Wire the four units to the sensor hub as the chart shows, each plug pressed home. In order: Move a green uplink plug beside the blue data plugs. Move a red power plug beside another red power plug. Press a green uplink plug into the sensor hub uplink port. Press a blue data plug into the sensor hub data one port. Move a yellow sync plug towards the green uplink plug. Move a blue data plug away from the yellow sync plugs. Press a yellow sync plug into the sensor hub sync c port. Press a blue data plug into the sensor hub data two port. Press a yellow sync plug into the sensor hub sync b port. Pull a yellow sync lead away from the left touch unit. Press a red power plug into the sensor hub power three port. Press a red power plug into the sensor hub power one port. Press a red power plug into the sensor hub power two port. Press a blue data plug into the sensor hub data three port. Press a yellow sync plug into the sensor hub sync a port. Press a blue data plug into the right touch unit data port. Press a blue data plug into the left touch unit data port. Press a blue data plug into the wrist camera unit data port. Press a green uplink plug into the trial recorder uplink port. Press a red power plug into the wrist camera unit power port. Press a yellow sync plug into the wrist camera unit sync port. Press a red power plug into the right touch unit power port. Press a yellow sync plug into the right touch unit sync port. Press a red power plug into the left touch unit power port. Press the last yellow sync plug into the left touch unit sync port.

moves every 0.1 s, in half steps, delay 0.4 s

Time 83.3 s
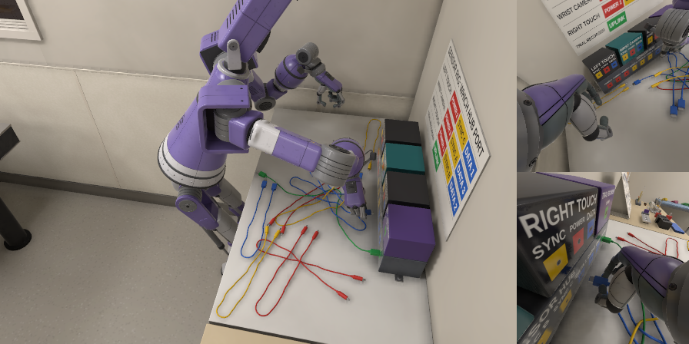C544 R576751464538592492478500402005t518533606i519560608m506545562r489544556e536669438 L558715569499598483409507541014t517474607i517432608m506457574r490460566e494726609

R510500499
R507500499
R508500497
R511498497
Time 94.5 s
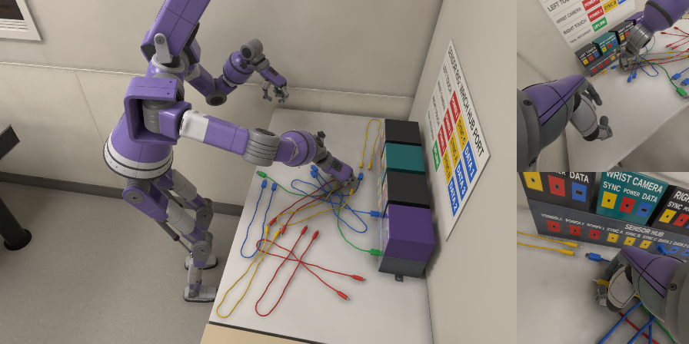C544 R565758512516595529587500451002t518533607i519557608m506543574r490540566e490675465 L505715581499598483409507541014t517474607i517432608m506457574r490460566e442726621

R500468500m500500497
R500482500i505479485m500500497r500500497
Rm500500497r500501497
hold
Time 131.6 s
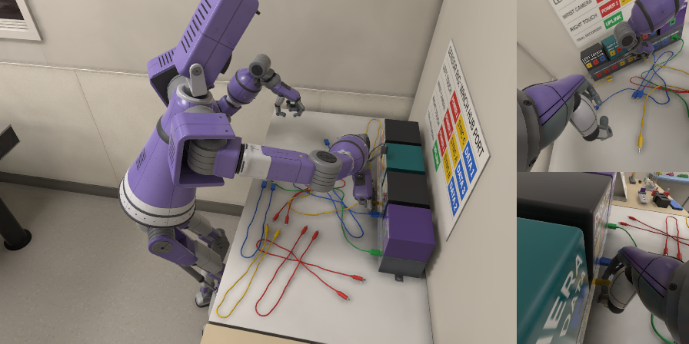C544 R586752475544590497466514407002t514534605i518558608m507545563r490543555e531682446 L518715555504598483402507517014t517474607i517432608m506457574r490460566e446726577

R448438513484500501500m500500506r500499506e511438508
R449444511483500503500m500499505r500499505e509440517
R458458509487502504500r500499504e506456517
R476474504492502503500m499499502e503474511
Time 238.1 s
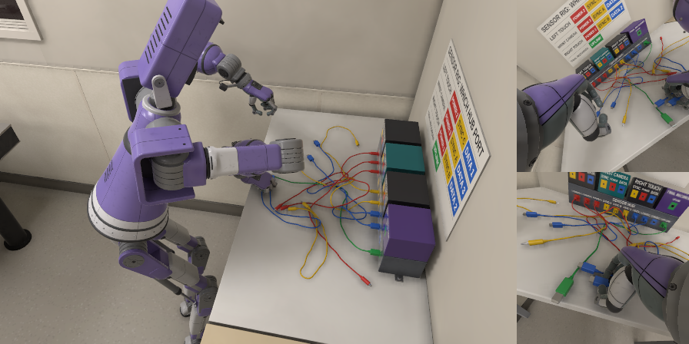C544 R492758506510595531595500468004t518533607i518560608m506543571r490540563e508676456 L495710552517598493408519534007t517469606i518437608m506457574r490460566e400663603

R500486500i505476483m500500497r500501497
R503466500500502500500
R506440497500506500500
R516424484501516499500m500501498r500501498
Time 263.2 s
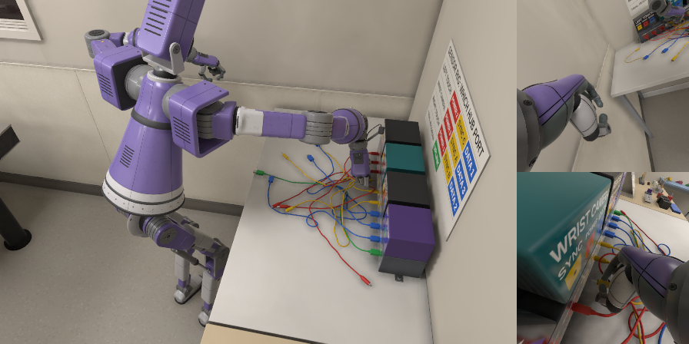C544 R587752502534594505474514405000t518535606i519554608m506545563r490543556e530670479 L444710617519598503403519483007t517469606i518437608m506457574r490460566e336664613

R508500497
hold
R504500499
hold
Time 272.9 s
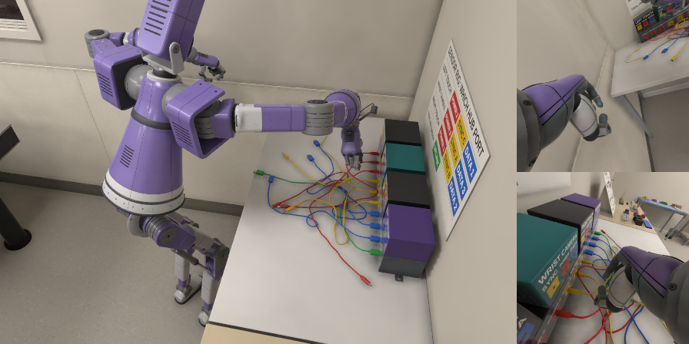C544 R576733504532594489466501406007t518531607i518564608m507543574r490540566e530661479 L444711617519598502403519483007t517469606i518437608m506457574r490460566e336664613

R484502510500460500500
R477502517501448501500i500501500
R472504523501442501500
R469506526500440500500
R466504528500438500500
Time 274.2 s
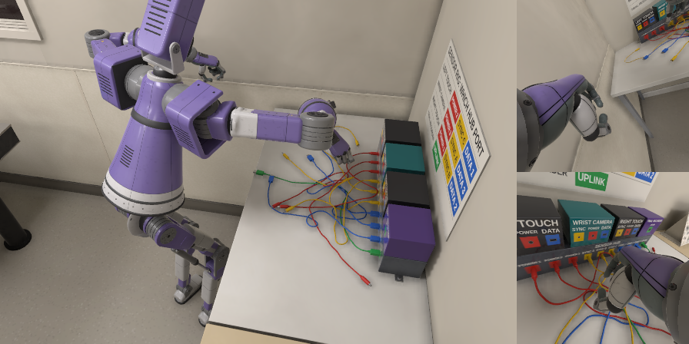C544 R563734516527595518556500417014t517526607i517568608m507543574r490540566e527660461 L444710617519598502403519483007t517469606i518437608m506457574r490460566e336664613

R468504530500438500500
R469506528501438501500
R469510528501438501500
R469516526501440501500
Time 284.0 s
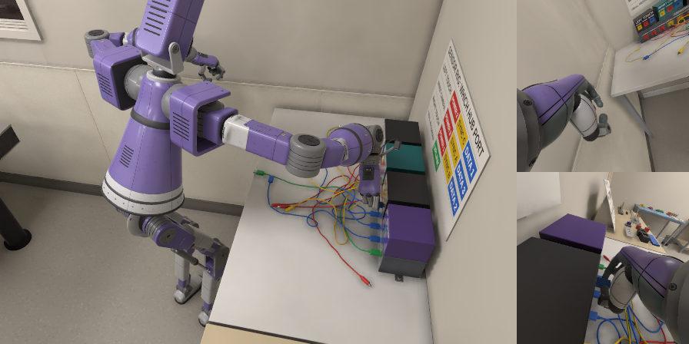C544 R581730454529595484463496407004t513533606i518560609m507545562r490543555e519666444 L443710618519598503403519483007t517469606i518437608m506457574r490460566e336664613

hold
R501502496t505512494i503486492
R497500497t501500500i500499500
R497500497t499499500i499501500
Rt498498500i496503500
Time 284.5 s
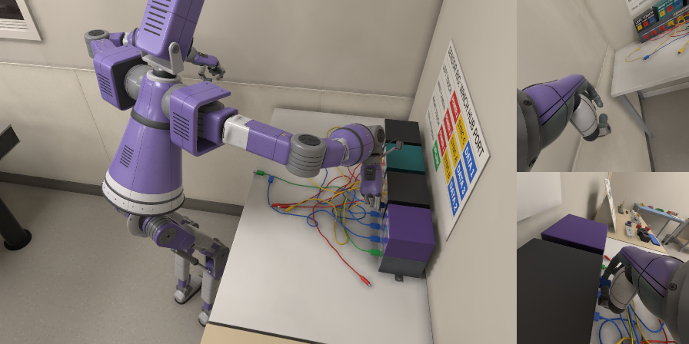C544 R581730454529595485462496407004t513534606i518560609m507545562r490543555e519666444 L443710618519598503403519483007t517469606i518437608m506457574r490460566e336664613

R496494499t499497500i499503500
R492486500499500499500t500497500i499503500
R483472503499500496500t502495501i499505499m500499504r500498504
R472460506500500494500t504496500i499503499m500498507r500497506
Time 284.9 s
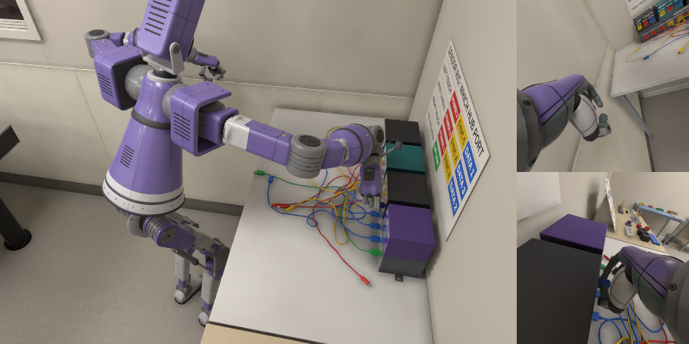C544 R581730454529594485462497408006t513532607i519561609m507545562r490543555e519666443 L444710617519598503403519483007t517469606i518437608m506457574r490460566e337664613

R458452509501500496500t504499500i499502499m500499508r500498508
R448452510501500496500t503501499m500499507
R458464509501500496500m500500505r500500504
R470478507r500500503
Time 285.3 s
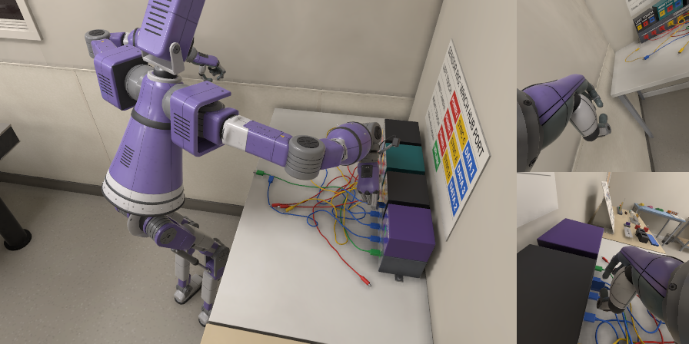C544 R578725454531594484462497408013t514527607i518566609m507544566r490541559e517665440 L444710617519598503403519483007t517469606i518437608m506457574r490460566e337664613

R480488506503500500500
R483490503e494492492
R486490503m499500501e496484496 Le499494501
hold
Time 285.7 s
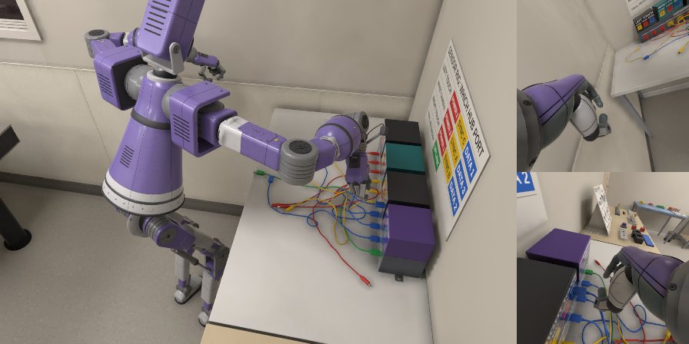C544 R570717456534593485462499407012t517528607i517566608m507543573r490541564e513663435 L444710617519598503403519483007t517469606i518437608m506457574r490460566e336664613

hold
hold
hold
R497500508500488500500t500498500i500501499
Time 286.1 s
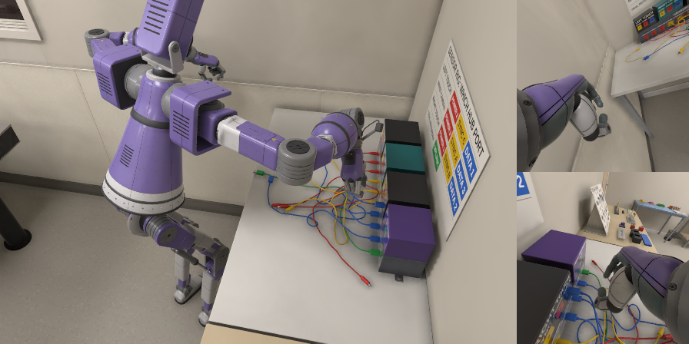C544 R566715457534593486462500407012t517528606i517566608m506543574r490541566e512661433 L444710617519598503403519483007t517469606i518437608m506457574r490460566e336663613

R496502521500472500500
R493506544500456500500
R489510565500444500500
R487512583500438500500
R486512593501436501500
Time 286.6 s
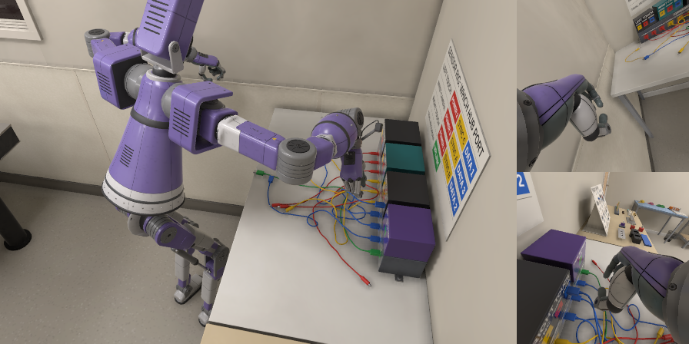C544 R566715457534593487465500406012t517528606i517566608m506543574r490541566e512660433 L444710617519598503403519483007t517469606i518437608m506457574r490460566e337663613

R486512599500436503500
R483512602499436501500
R483512608500434500500
R485510606501434501500
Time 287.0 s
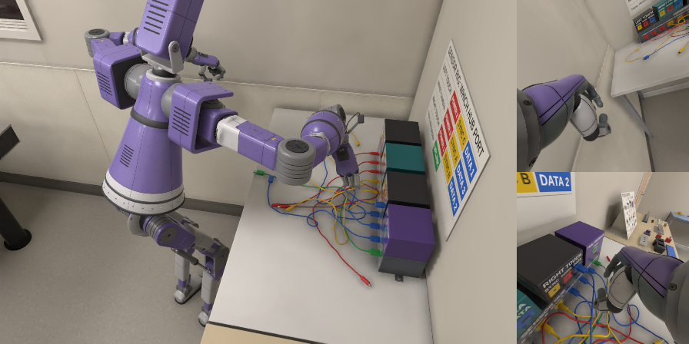C544 R564717473537593502507500400014t517526606i517567607m506543574r490541566e512661433 L444710617519598503403519483007t517469606i518437608m506457574r490460566e337663613

R485510606500434503500
R485508609499434501500
R486508608500436500500
R486508608500436500500
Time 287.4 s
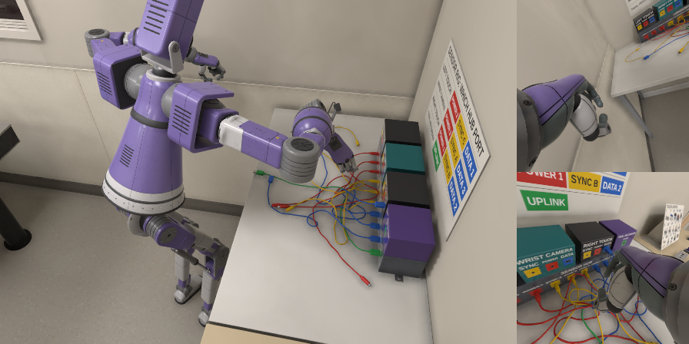C544 R561720495531594517551499414014t517526606i517567607m506543574r490541566e515663438 L444710617519598503403519483007t517469606i518437608m506457574r490460566e337663613

R486510605500436500500
R487514603501436501500e517508534
R487520603501434501500
R489526602500434500500
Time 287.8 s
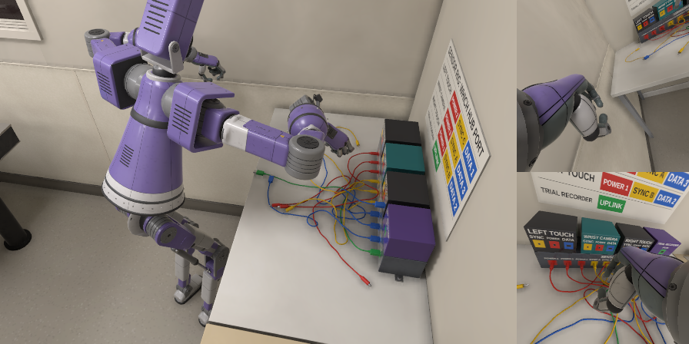C544 R557721515520594527582499442014t517526606i517567607m506543574r490541566e519666443 L444710617519598503403519483007t517469606i518437608m506457574r490460566e337663613

R487544598500434500500
R492560588500438500500
R493574566500450500500
R497576542500464500500
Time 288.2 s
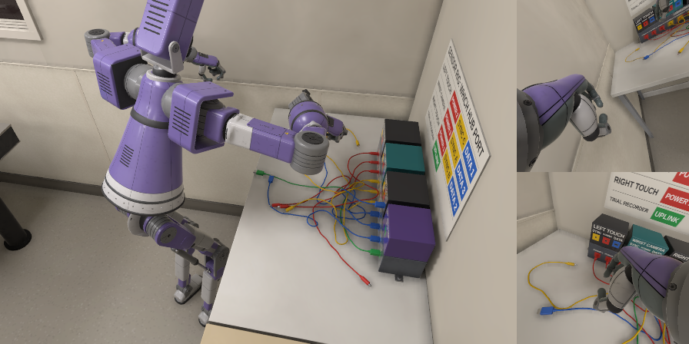C544 R554724537505594533599500484014t517526606i517567607m506543574r490541566e522668450 L444711617519598503403519483007t517469606i518437608m506457574r490460566e337663613

R499562518500478500500
R500546506501488501500
R503524500
hold
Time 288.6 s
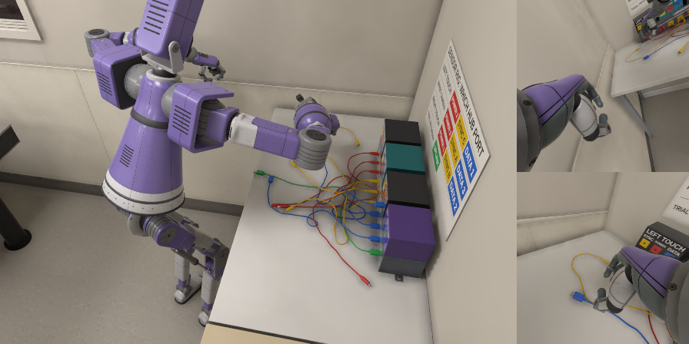C544 R551736555491595531596500528014t517526606i517567607m506543574r490541566e525674460 L444710617519598503403519483007t517469606i518437608m506457574r490460566e337663613

R501502499
hold
hold
hold
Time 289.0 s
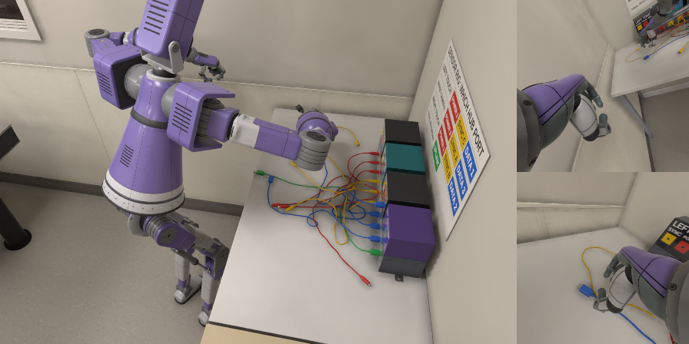C544 R551745558487595530592500538014t517526606i517567607m506543574r490541566e526677462 L444710617519598503403519483007t517469606i518437608m506457574r490460566e337663613

hold
R501500499
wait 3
R496506507500496500500
R492514517500492500500
R487524524500488500500
R486530528501486499500
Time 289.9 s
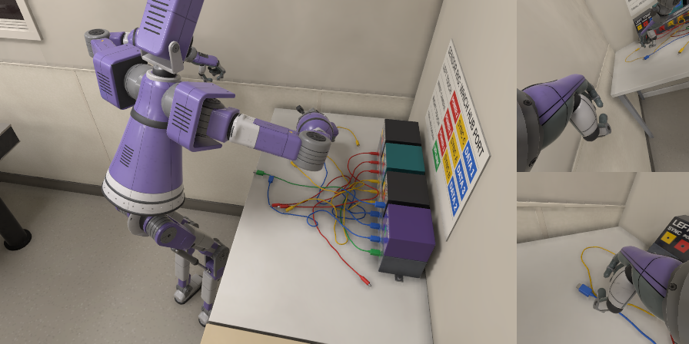C544 R551746558488595530593500538014t517526606i517567607m506543574r490541566e525677462 L444710617519598503403519483007t517469606i518437608m506457574r490460566e337663613

R487536524501488499500
R489538520500490500500e501514524
R494534511e500510520
R497528506e500510514
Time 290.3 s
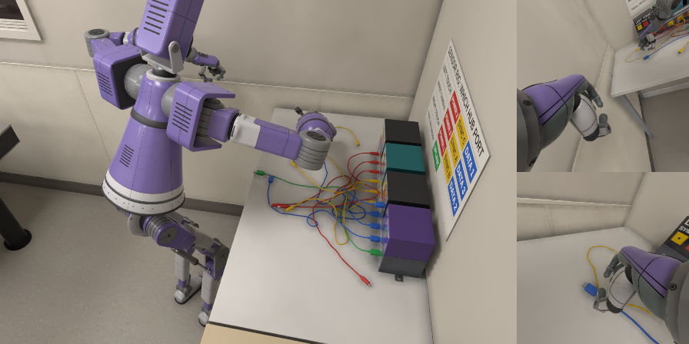C544 R549749561486595529590500544014t517526606i517567607m506543574r490541566e526679464 L444710617519598503403519483007t517469606i518437608m506457574r490460566e337663613

R499520501
R500512500
hold
R500502500
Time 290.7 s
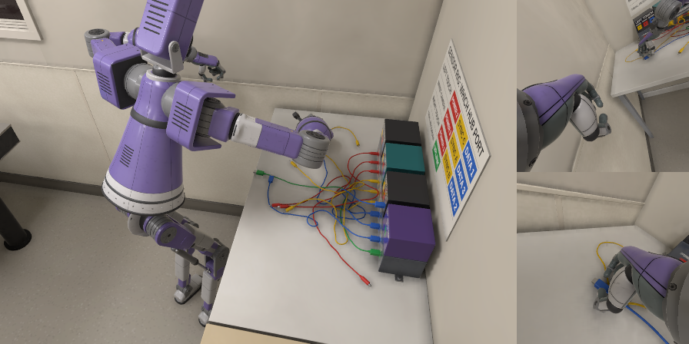C544 R547756565484595528587500549014t517526606i517567607m506543574r490541566e526682469 L444710617519598503403519483007t517469606i518437608m506457574r490460566e337663613

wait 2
R499500499t500503500i500498500
R499500496500502500500t500505500i500496500
hold
Ri501495500
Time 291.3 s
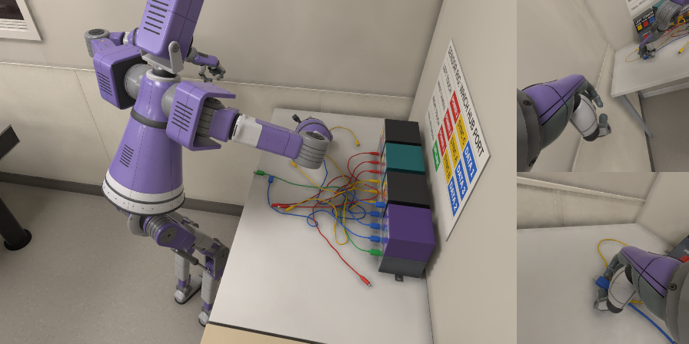C544 R547759565484595529587500549014t517526606i517567607m506543574r490541566e526683470 L444710617519598503403519483007t517469606i518437608m506457574r490460566e337663613

Ri501495500
Rt500499500
R500496500t501502498i501496498
R500490500t502513494i502487493m501500497r500500497
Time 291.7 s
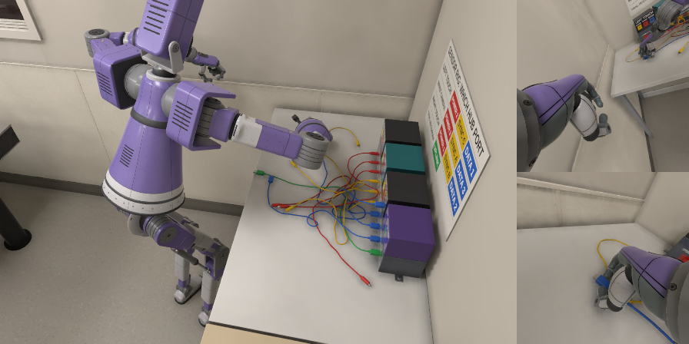C544 R547758564485595529588500548008t517530607i518564608m506543574r490541566e526683469 L444710617519598503403519483007t517469606i518437608m506457574r490460566e337663613

R500478500t503523488i504480487
R500468500t503523487i504480486m500500497r500500497
R499464501t504524486i505479486m500500497r500500497
R500466500m500500497
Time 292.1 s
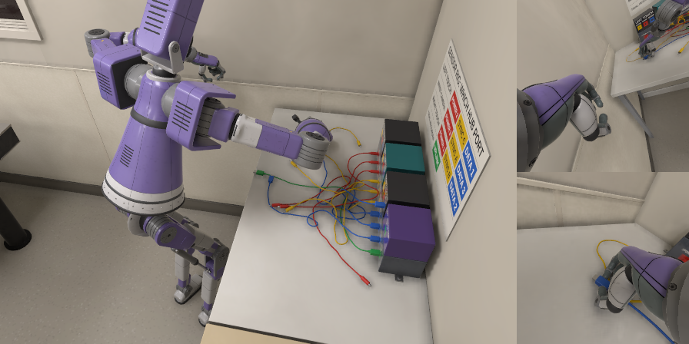C544 R547758564485595529588500548006t517531606i519560607m506543574r490541566e526683469 L444710617519598503403519483007t517469606i518437608m506457574r490460566e337663613

R500478500m500500497r500500497
Ri505478485m500500497r500501497
hold
Rm500500497r500501497
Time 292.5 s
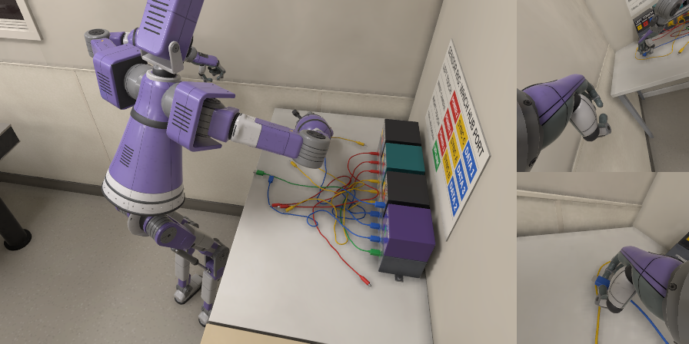C544 R547752564485595529588500548004t517532606i518560607m506543570r490541562e526681468 L444710617519598503403519483007t517469606i518437608m506457574r490460566e337663613

R500500500
R500494500
R500486500m500501498r500501499
R500470500
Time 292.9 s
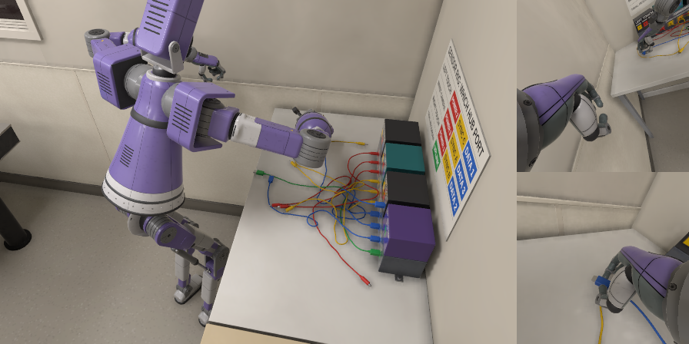C544 R547750564485595529588500548004t517533607i518561608m506543567r490542559e526680467 L444710617519598503403519483007t517469606i518437608m506457574r490460566e337663613

R500456500
R500440500
R500430500
R500426500
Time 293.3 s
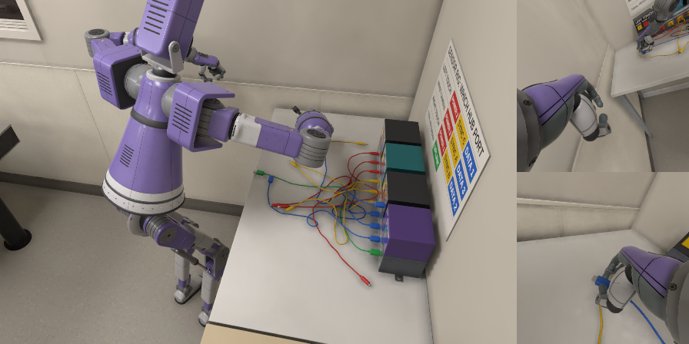C544 R547748564485595529588500548004t517533607i518561608m506544564r490542557e526679467 L444710617519598503403519483007t517469606i518437608m506457574r490460566e337663613

R500430500
R499438501
R500450500
R500472500
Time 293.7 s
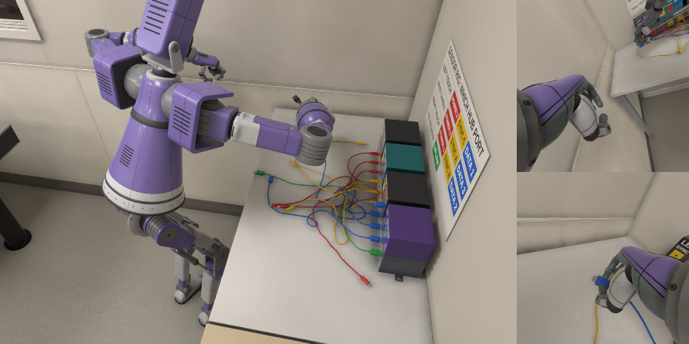C544 R547733564485595529588500548004t517533607i518561608m506544563r490543556e527673464 L444710617519598503403519483007t517469606i518437608m506457574r490460566e337663613

R500490500
hold
hold
hold
